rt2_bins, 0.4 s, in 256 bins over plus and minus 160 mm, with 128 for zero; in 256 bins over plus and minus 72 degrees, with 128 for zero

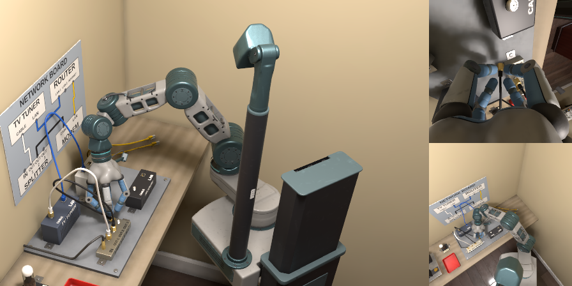R 281 406 64, -36 5 -93, -86 36 35, 25, tips 0 -22 158, 22 0 157, 0 22 157, -22 0 157. Base. Camera -910 912 1312, 64 -47 -61, -55 -83 7

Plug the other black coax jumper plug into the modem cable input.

0 124 131 122 128 128 128 215 128 128 128 128 128 128 128 128 128 128 128 128 128 128 128
